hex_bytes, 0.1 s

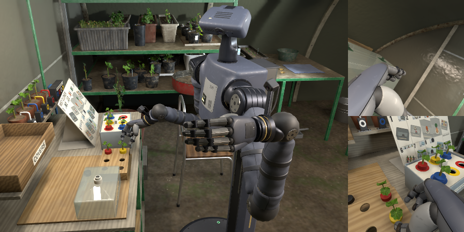R -231 724 1231, -41 81 -43, -72 0 69, 27, tips 15 18 124, 15 76 125, 6 43 74, -10 40 66, -22 39 60. L 47 298 577, -96 13 23, 27 36 89, 96, tips 15 12 123, 21 -106 124, 4 -106 125, -13 -107 122, -28 -104 102. Base. Camera 828, 0 43 90, 100 0 0

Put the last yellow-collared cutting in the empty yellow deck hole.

7F2804848800800800B7A800800800800800800800800800800800800800800800800800800800800800000800800800800800800800800800800800800800800800800800800
